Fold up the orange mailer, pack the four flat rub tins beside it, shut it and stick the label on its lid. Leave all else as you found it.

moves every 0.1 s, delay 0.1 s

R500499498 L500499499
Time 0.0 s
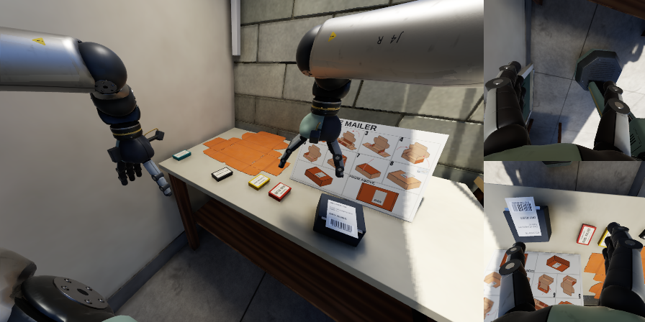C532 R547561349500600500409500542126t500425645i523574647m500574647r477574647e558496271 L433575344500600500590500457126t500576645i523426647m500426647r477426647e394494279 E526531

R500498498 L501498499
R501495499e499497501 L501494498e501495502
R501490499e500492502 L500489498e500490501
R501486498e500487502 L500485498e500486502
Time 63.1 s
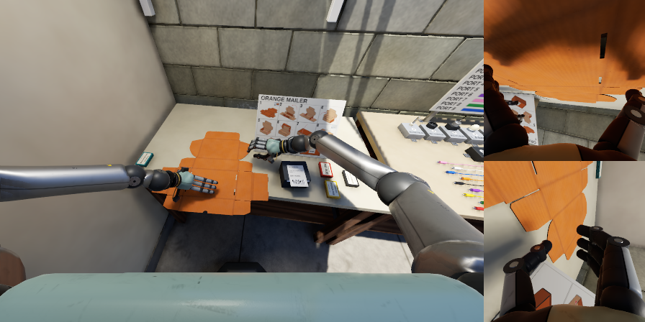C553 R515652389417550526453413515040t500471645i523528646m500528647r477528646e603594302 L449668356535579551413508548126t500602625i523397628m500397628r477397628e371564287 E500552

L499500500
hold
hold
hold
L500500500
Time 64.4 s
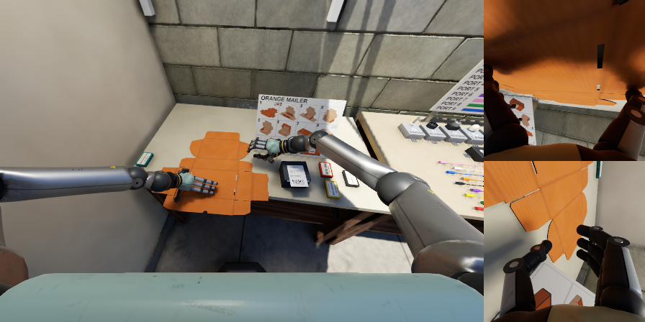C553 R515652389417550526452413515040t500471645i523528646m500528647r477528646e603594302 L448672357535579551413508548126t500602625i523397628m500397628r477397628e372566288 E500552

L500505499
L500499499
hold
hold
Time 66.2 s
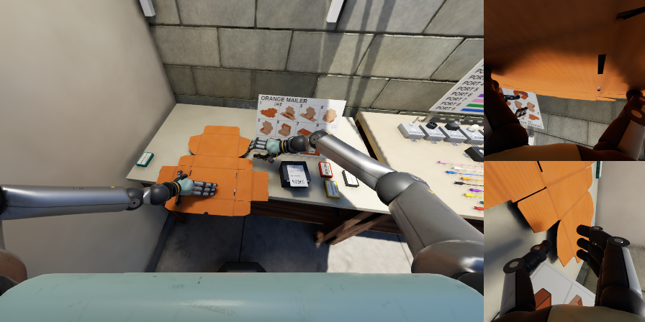C552 R515652389417550526452413515040t500471645i523528646m500528647r477528646e603594302 L448671357538564567413501549126t500603624i523396627m500397628r477397628e370573283 E500552

L499505498507499502500t500499501i500505503
hold
L500505499i500505503
Li500504503
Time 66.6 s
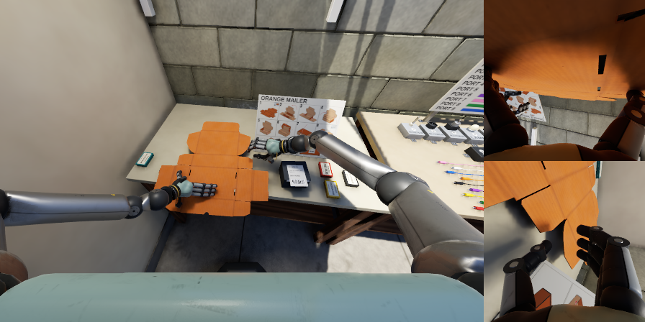C552 R514652389417550526453413515040t500471645i523528646m500528647r477528646e603594303 L449671356539558571413499549126t500603624i523397628m500397628r477397628e370575281 E500552

hold
hold
R492505503507493501500
R483510506514486502500 Lt500498502
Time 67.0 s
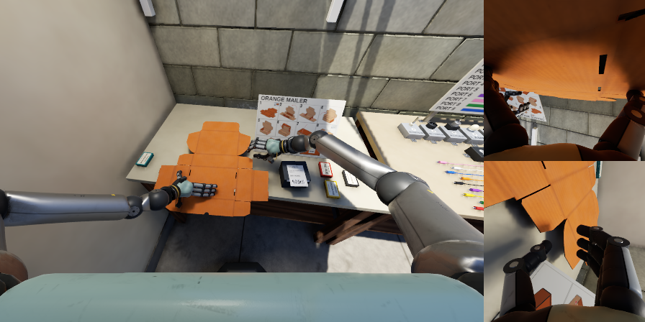C552 R514652389417550526453413515040t500471645i523528646m500528647r477528646e603594302 L449671356539558571413499549126t500603624i523397628m500397628r477397628e370575281 E500552

R477512507516484503500
R475511507515485502500
R472508505510490501500
R469504504505496501500
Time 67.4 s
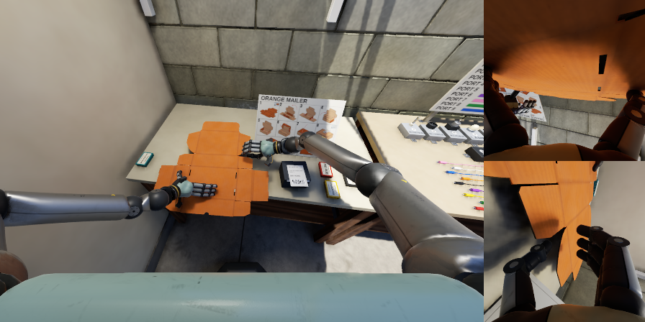C552 R505657392411542517456412486040t500470645i523528646m500528647r477528646e589594310 L449671356539558571413499549126t500603625i523397628m500397628r477397628e370575281 E500552

R469503501
R472502500
R484496499
R495491497501499499500 Li500505503
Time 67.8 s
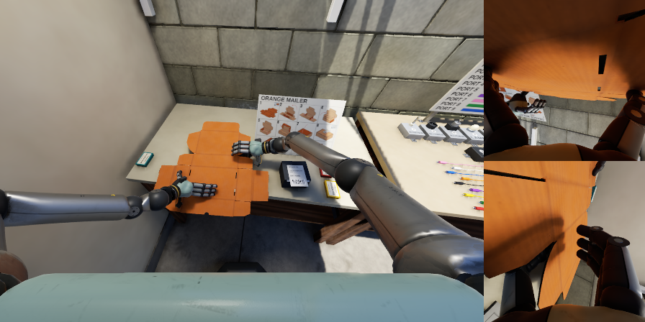C552 R492659393410540515457412480040t500470645i523528646m500528647r477528646e577594314 L449671356539558571413499549126t500603625i523397628m500397628r477397628e370575281 E500552

R500492495505496497500 L500506501499500503500
R500496495509493496500 L500507501495500504500e502501503
R499500494511492495500 L499509502491499504500t500497502i500504503e501500502
R499502493511491495500t500501500 L499510502489499503500
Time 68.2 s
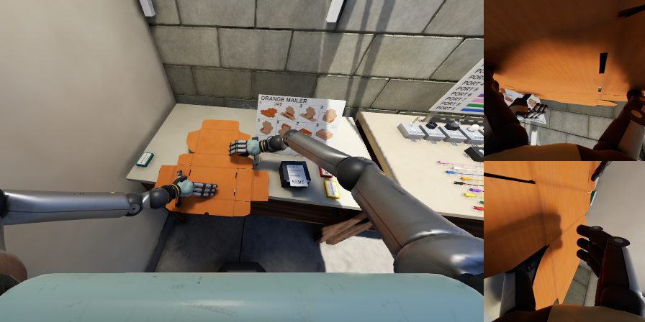C552 R490656392411543513455415471041t500470645i523528646m500528647r477528646e579593314 L449671356538562569413500549126t500604624i523399629m500397628r477397628e369574282 E500552

R499503490512489495500 L499510502489499503500i500503502
R498503488515488495500 L499511502488500502500
R498501485519487494500t500503500 L499512501489500501500t500497503
R498500481522485494500t500505500 L499512501491499500500
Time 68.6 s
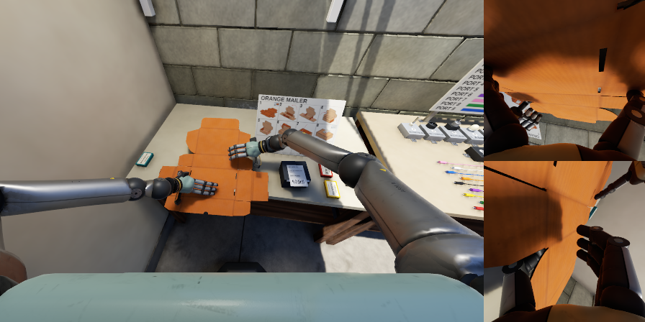C552 R490658388412547509455427448043t500467645i523528646m500528647r477528646e580590315 L449672357535574558413504548126t500603624i523398628m500397628r477397628e370571284 E500552

R498499478525485494500 L499511500494499499500i500504503
R499498477528486494500t500507499 Lt500496503
R499499477529486494500
R499502477528486494500t500508499
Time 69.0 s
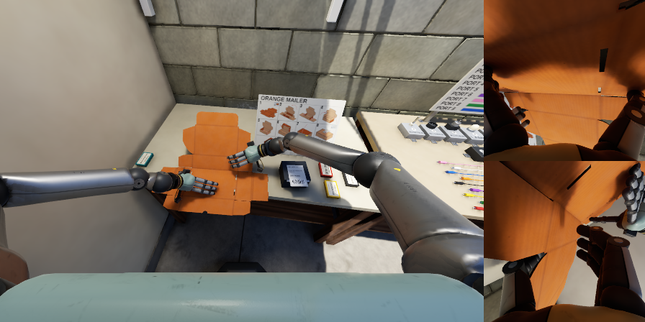C552 R490658380415552509465458417043t500467646i523528646m500528647r477528646e590587313 L449673357534579551413507548126t500603624i523397628m500397628r477397628e371570286 E500552

R499505478526486495500e514494496 Lt500496503
R499506482524487495500
R500506486521489496500t500507499
R500506488517491497500
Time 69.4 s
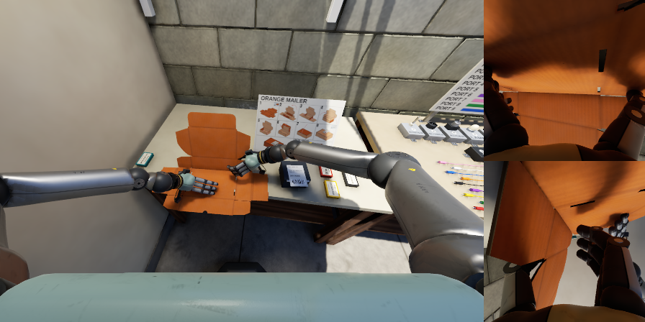C552 R490660372417554514481497402042t500469645i523528646m500528647r477528646e596585312 L449673357534579551412507548126t500603624i523397628m500397628r477397628e371570287 E500552

R499504492509495498500t500508498
Li500505504
hold
hold
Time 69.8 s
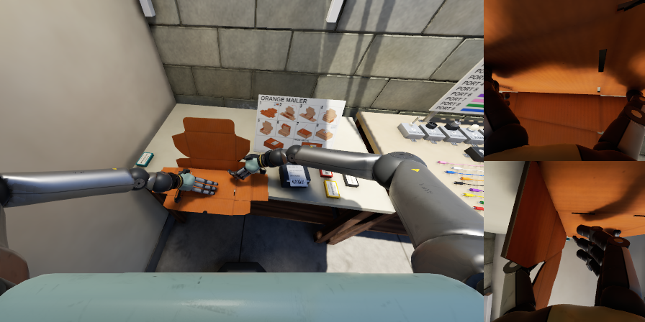C552 R490661370418554517490514402041t500470645i523528646m500528647r477528646e598584311 L448673357534579551412507548126t500603624i523397628m500397628r477397628e371570287 E500552

R499504494503498499500 L499510499t500496503
R498507491506497498500 Li500506504
R498507491506497498500t500507499
R498506493505498499500 Li500506505
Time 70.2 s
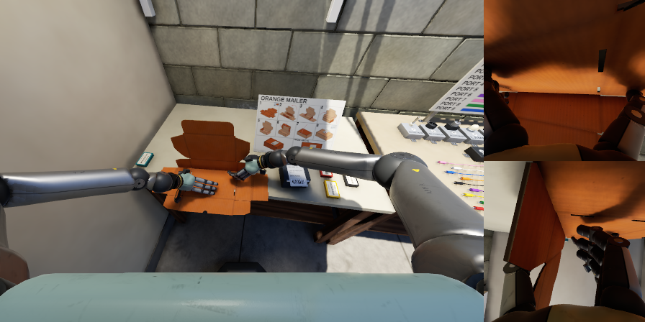C552 R490662369418554518492520402040t500470645i523528646m500528647r477528646e598585311 L448673357534579551412507548126t500603625i523397628m500397628r477397628e371570287 E500552

R499509495
R499511495500499500500
R499508496 Li500507505
hold
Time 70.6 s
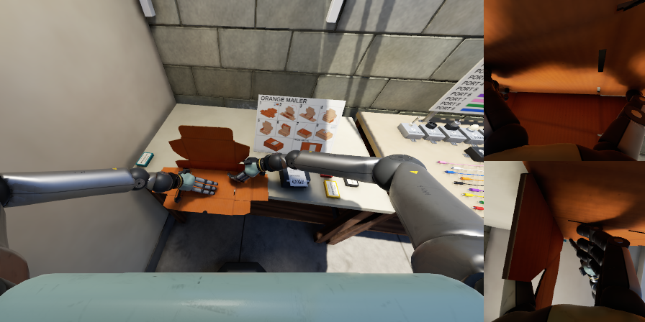C552 R489664368418554519494525403040t500470645i523527646m500528647r477528646e598586310 L448673358534579551412507548126t500602625i523396627m500397628r477397628e371570287 E500552

Ri500501501
Lt500496504i500507505
R500507497i500502501
R500510498495500499500 Li500507505
R500513499492500500500 Li500507505
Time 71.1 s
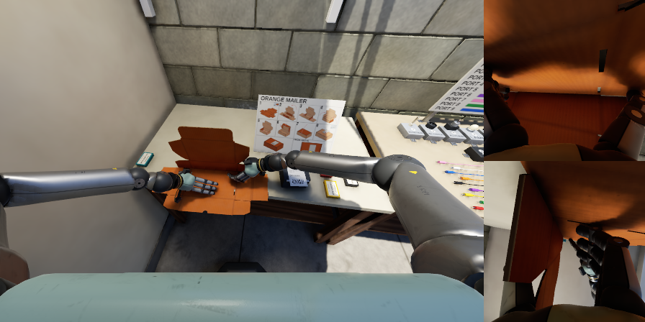C552 R489664368418554519494525403040t500470645i523527646m500528647r477528646e598586311 L448673358534579551413507548126t500603624i523397628m500397628r477397628e371570287 E500552

R503513498494500500500i500504502 L501510499
R507513497 L505510499500500500500
R513512495499501498500i500505503 L511510498
R520512494i500506503 L517510498t500494505
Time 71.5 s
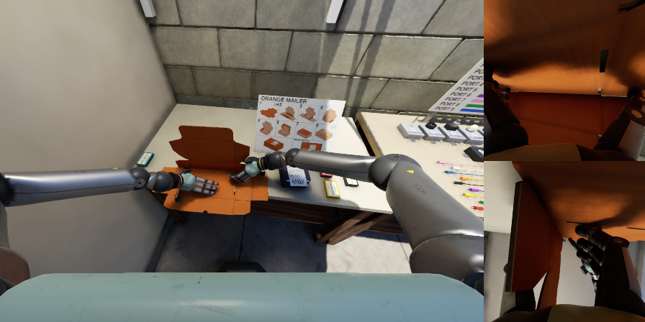C552 R490664369417554515494518402040t500471645i523525646m500528647r477528646e597586311 L449673358535579551413507548126t500604624i523398629m500397628r477397628e372570288 E500552

R524513493499502498500 L522510497500500500500
R524513493t500507498i500507502 L522511497500500500500t500493505
R521513494i500508502 L518511498
R515513495i500509502 L513511498
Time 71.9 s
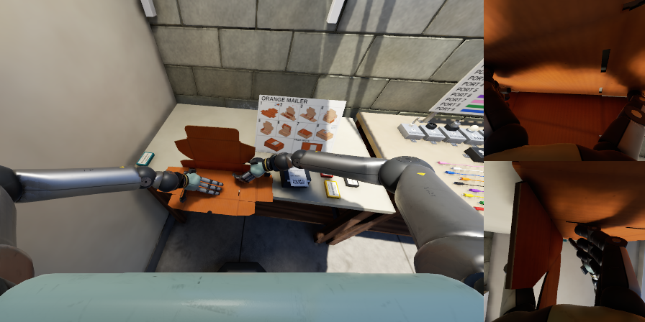C552 R497664368417554516492518402040t500470645i523525646m500528647r477528646e603586309 L456673358536579550414507550126t500604624i523398629m500397628r477397628e375571291 E500552

R510513495 L508511498t500493505i500505504
R508513495499501498500i500510502 L506511498500499499500
hold
Ri500511502 Li500505504
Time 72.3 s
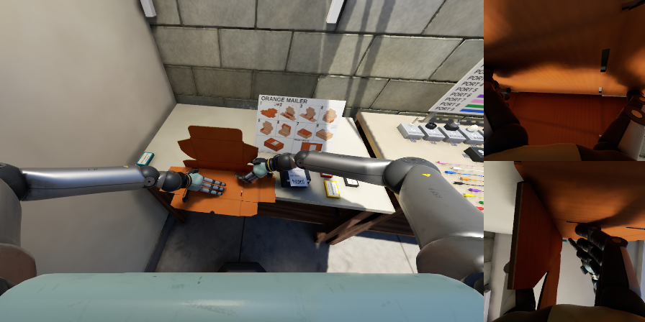C552 R499664368417554517492517402040t500471645i523525646m500528647r477528646e605585308 L458673358536579550414507550126t500603624i523398629m500397628r477397628e376572292 E500552

R507513496498500498500 Lt500494505m500502502r500502502
R507516496495500499500i500512502 L505509498t500493506i500507505m500506504r500506504
R507519496492500499500t500506498 L505505498t500490509i500511507m500510506r500510506
R507519496i500513502 L501494499t500487511i500513509m500512507r500512507e498496499
